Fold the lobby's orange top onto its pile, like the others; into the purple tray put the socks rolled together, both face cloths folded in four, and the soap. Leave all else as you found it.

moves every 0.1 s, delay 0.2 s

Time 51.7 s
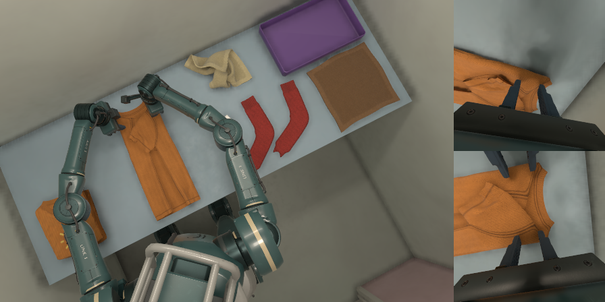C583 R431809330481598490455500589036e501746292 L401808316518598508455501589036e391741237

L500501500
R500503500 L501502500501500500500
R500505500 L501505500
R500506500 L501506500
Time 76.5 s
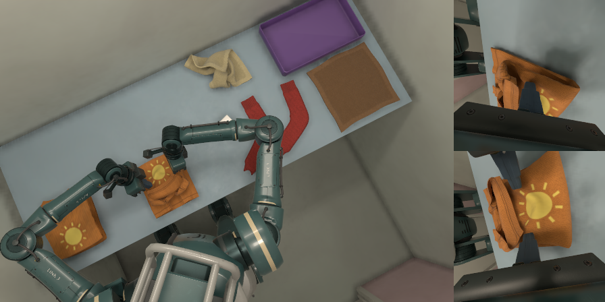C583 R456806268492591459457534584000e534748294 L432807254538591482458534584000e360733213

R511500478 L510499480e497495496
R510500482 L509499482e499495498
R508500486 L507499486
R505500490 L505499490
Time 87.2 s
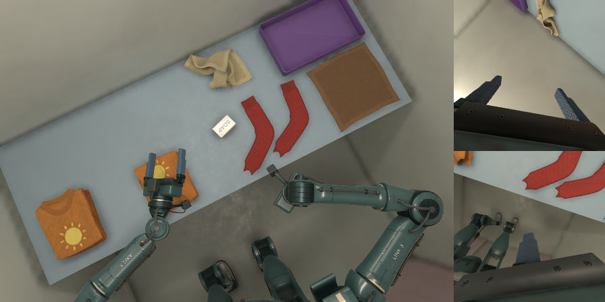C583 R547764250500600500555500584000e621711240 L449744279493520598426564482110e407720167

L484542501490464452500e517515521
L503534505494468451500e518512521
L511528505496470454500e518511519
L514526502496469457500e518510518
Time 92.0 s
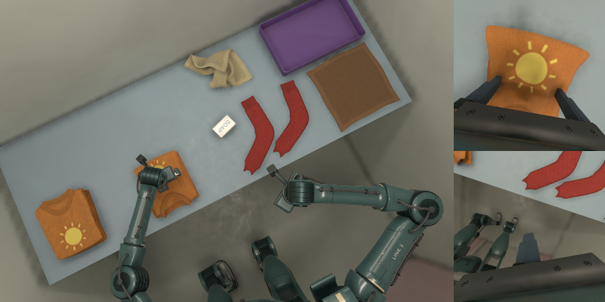C583 R547764250500600500555500584000e621712240 L443810261500600500589500545109e433741188

L500502500
hold
L500501500
L500501500
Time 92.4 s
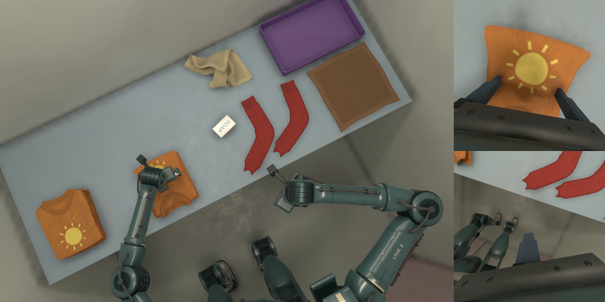C583 R547764250500600500555500584000e621712240 L443810261500600500589500545109e433741188

L500502500
hold
L500501500
hold
hold
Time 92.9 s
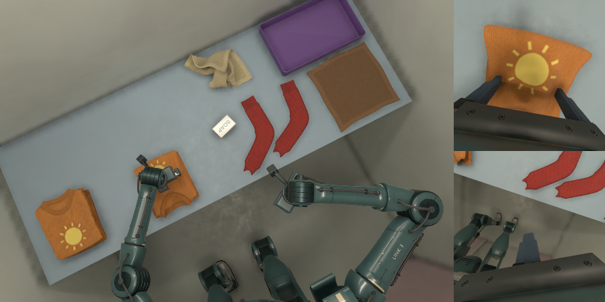C583 R547764250500600500555500584000e621712240 L443811261500600500589500545109e434741188

hold
hold
L500501500500500499500
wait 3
L500501500500502500500
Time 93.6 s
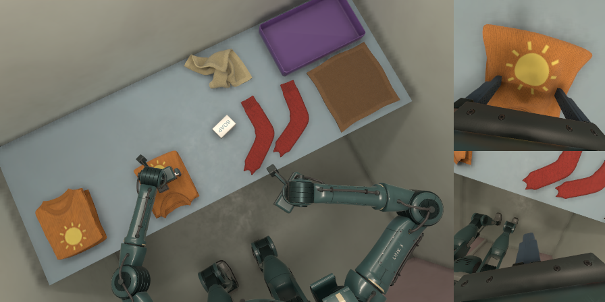C583 R547764250500600500555500584000e621712240 L443811261501600500589499545109e434741188

L500501500500504500500
L499501500500507500500
L498501500500511500500
L497501499500514500500
L496501499500515500500
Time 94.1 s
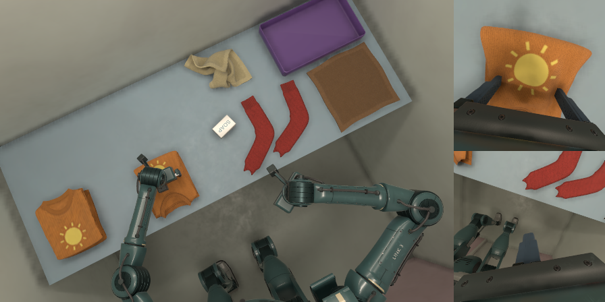C583 R547764250500600500555500584000e621712240 L443812261501600500593499538109e434741188

L495501499499516500500
L495501499499518500500
L496501499500518500500
L496501499500518500500
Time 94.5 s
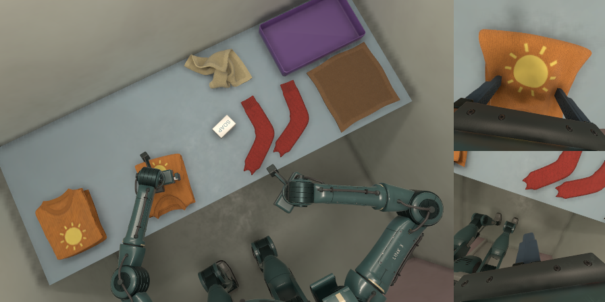C583 R547764250500600500555500584000e621712240 L441812261501600500599499515110e433741188

L496501499500519500500
L496500499500519500500
L496501499500517500500
L496501500500515500500
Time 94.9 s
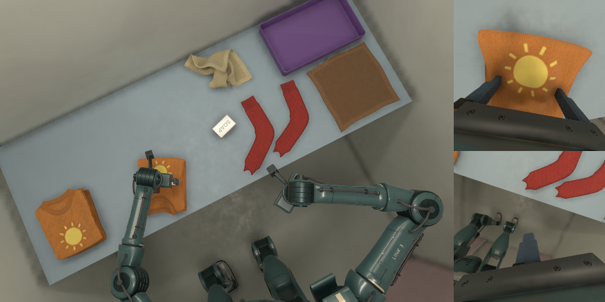C583 R547764250500600500555500584000e621712240 L439812260501600500599499487109e432741187

L496501500500513500500
L496500499500511500500
L496501499500508500500
hold
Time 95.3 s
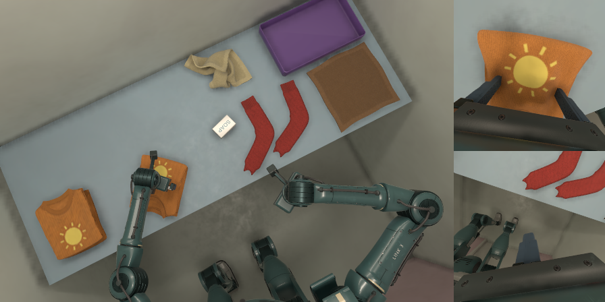C583 R547764250500600500555500584000e621712240 L437812260501600500594499465109e432741187

L500501500500501501500
L500500500
hold
hold
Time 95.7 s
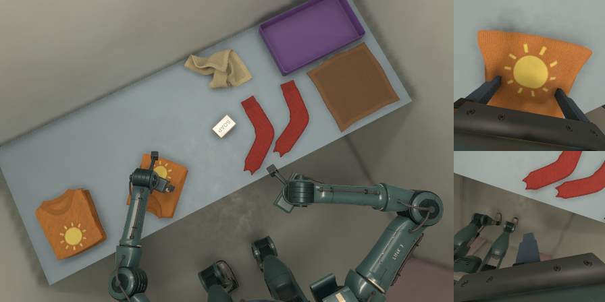C583 R547764250500600500555500584000e621712240 L437812260500600500592499460109e432741187

hold
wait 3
L499501499500504500500
L497501499500509500500
L496501498500513500500
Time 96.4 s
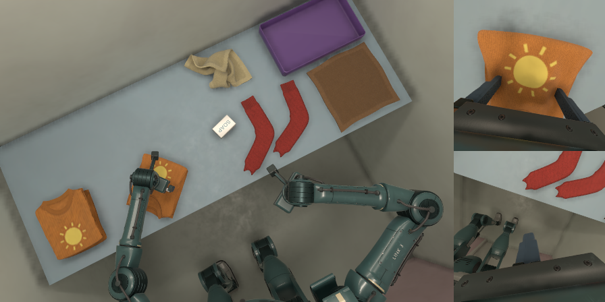C583 R547764250500600500555500584000e621712240 L437812260500600500591500458109e432741187

L495500497500516500500
L494501497500517500500
L494501497500517500500
L495501497500518500500
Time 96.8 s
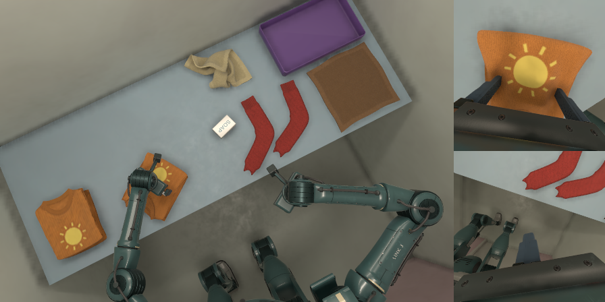C583 R547764250500600500555500584000e621712240 L434812259500600500579500439109e430741186

L495500497500518500500
L495501497500517500500
L495501497500517500500
L496501497500517500500
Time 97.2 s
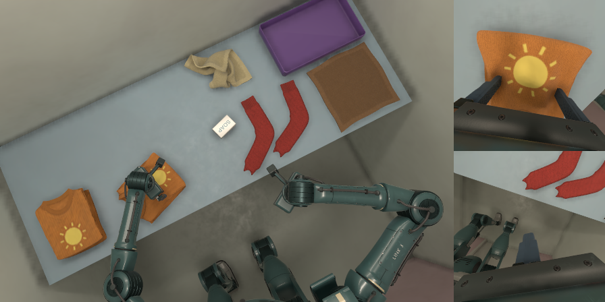C583 R547764250500600500555500584000e621712240 L432812258500600500561500421109e428741184

L496500497500517500500
L496500497500518500500e495496498
L496501498500518500500
L496501498500517500500
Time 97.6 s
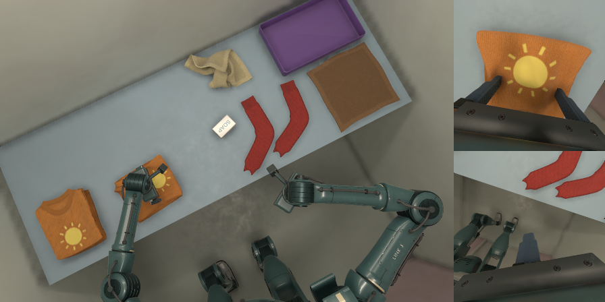C583 R547764250500600500555500584000e621712240 L431812256500600500538500407109e426740183

L496501497500517500500
L497500496500517500500
L497500495500517500500
L497501494500518500500
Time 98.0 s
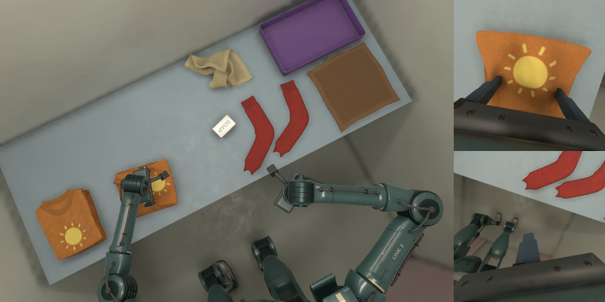C583 R547764250500600500555500584000e621712240 L429812255500600500513500401109e425740182

L498501494500518500500
L498501494500517500500
L499501494500517500500
L499501493500517500500
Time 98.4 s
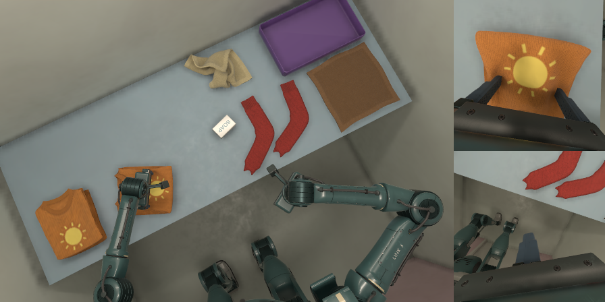C583 R547764250500600500555500584000e621712240 L428812252500600500486500401109e422740180

L499500493500517500500
L500500493500517500500
L500501492500517500500e493496494
L501501492500518499500
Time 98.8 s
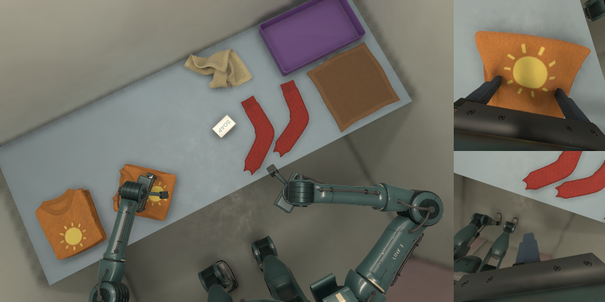C583 R547764250500600500555500584000e621712240 L428812249500600500461500408109e419740177

L502500493500518499500
L503501492500517500500
L503501491500517500500
L503501489500517500500
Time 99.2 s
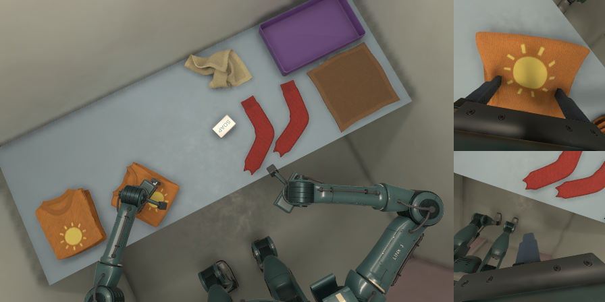C583 R547764250500600500555500584000e621711240 L429812246500600501438500421109e416739174

L505501488499517500500
L506501486499517500500
L508500483500517499500
L511501478500514499500
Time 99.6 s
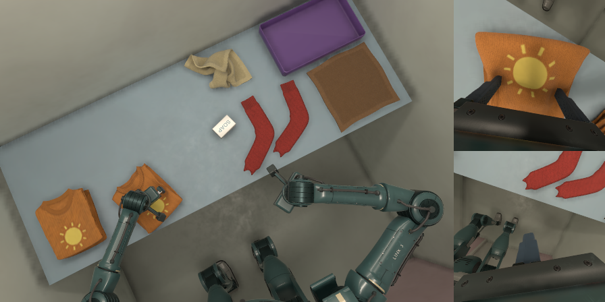C583 R547764250500600500555500584000e621711240 L431812241499600500420500440109e413739170

L514501473500510500500
L514501474500506500500
L511501478499504499500
L506501487499502499500e495497494
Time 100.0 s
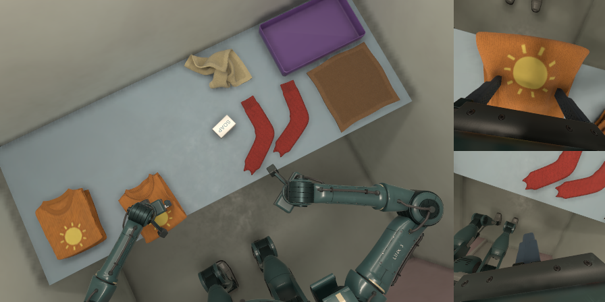C583 R547764250500600500555500584000e621711240 L436812231499600501411500454109e408739163

hold
hold
hold
hold
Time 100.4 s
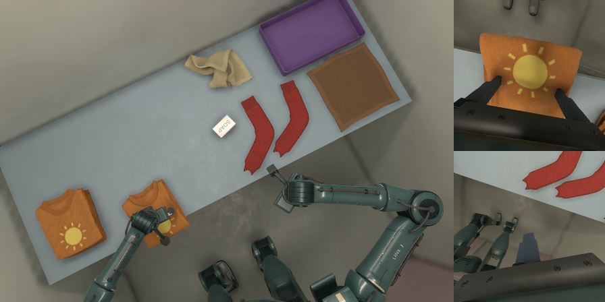C583 R547764250500600500555500584000e621711240 L437812227500600500410500456109e407738161

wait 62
L499500498500502500500
L496501495500503500500
L493501493500504500500
L492501492500505499500
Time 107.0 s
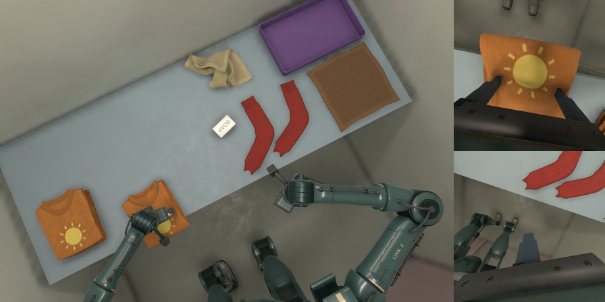C583 R547764250500600500555500584000e621711240 L437812227500600500409500458109e406738161

L493501492500505499500
L493501492500504500500
L494501494500503500500
L496501496500502500500
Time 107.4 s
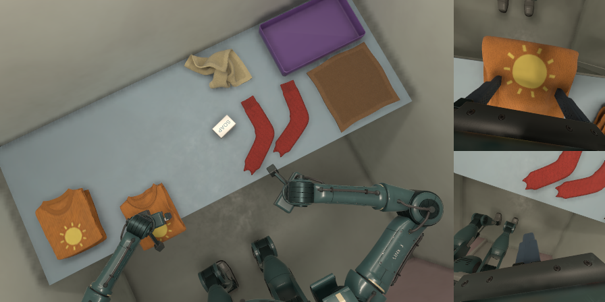C583 R547764250500600500555500584000e621711240 L433812223500600500407500464109e404737157

hold
L499500499500501500500
hold
L500501500
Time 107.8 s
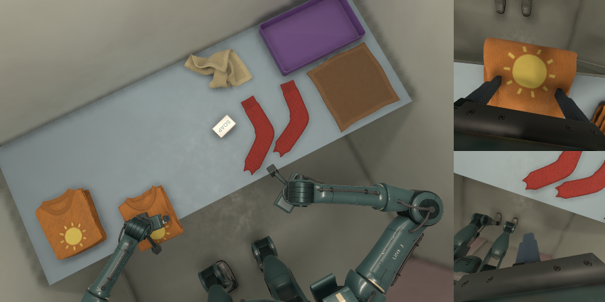C583 R547764250500600500555500584000e621711240 L432812222500600500406500466109e404737155

hold
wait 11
L500491500
L500482500
L500477501
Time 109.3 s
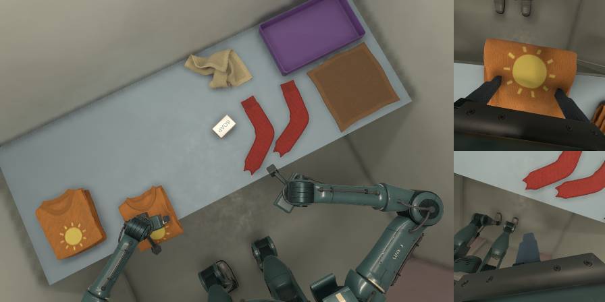C583 R547764250500600500555500584000e621711240 L432812222500600500406500466109e403736155

L500479500499500499500
L500487500
hold
hold
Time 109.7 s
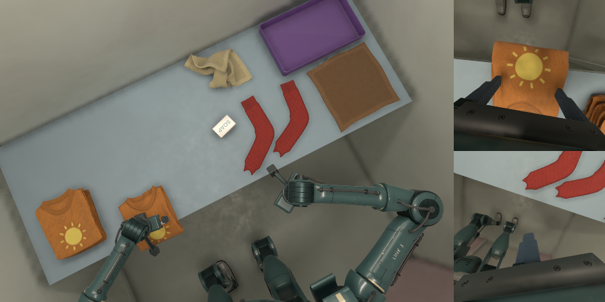C583 R547764250500600500555500584000e621711240 L432803222501600500406500466109e402733155

L500500500
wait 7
L500498500501496501492
L500496500502492501500
L501493500504488500500
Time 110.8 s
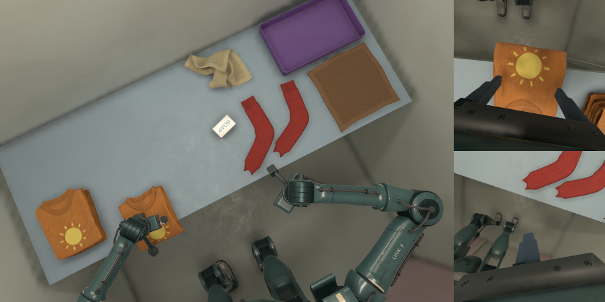C583 R547764250500600500555500584000e621711240 L432802222500600500407500464107e402733155

L501492500505485500492
L501492499505484500500
L502492498504484500492
L502493498504484500500
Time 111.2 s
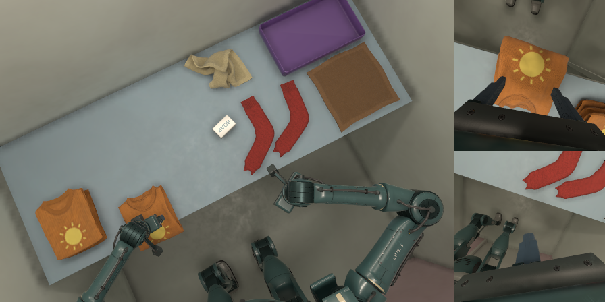C583 R547764250500600500555500584000e621711240 L433799222499600507416503446093e401732151

L501494497504484501494
L502494497505484501500
L502494497505484500500e497497493
L502495496505484500500e497496493
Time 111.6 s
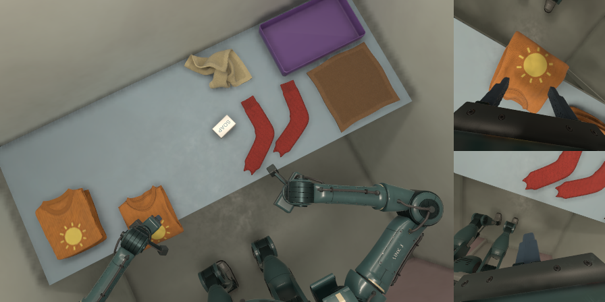C583 R547764250500600500555500584000e621711240 L433796221496599513432507427080e400732148

L503496495504484500500
L503497495504484500500
L502498495505484500500
L503498495505484500500
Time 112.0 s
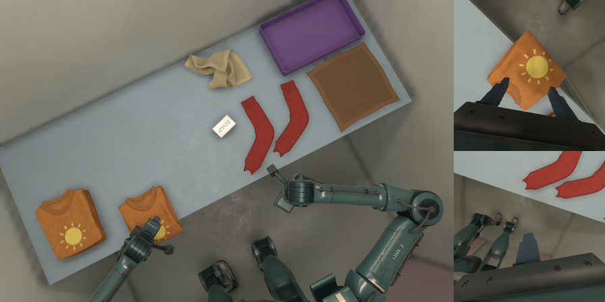C583 R547764250500600500555500584000e621711240 L434794219493598518451512414080e399731145

L503499495505484500500
L503500495507485499500
L504500494509487498500
L505500493510487498500
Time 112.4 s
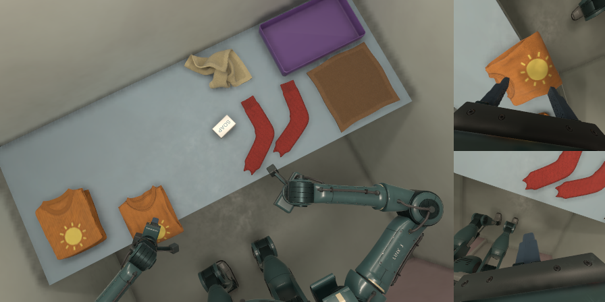C583 R547764250500600500555500584000e621711240 L436794217488596525473521406080e398733142

L505500493511487498500
L506501492511487497500
L505501490510487497500
L506501489510487498500
